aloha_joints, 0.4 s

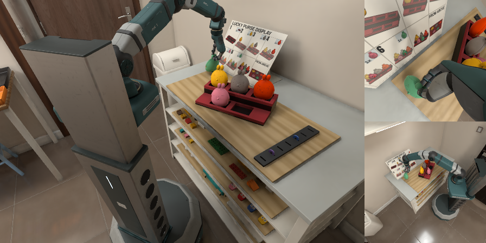R joints 13 61 56 64 106, 720 -126 938, 30 52 -80, -40 -69 -60, 10, tips 15 36 124, 21 59 125, 4 62 125. Torso joints 681. Base. Camera -439 -507 1440, 67 38 -63, 42 -90 -9
[0.231, 1.058, 0.976, 1.111, 1.859, 0.10, 0.015, 0.036, 0.124, 0.021, 0.059, 0.125, 0.004, 0.062, 0.125, 0.681, 0.000, 0.000, 0.000]

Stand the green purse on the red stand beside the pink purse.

[0.269, 0.898, 0.996, 1.249, 1.693, 0.00, 0.016, 0.047, 0.120, 0.021, 0.052, 0.122, 0.004, 0.056, 0.123, 0.681, 0.000, 0.000, 0.000]
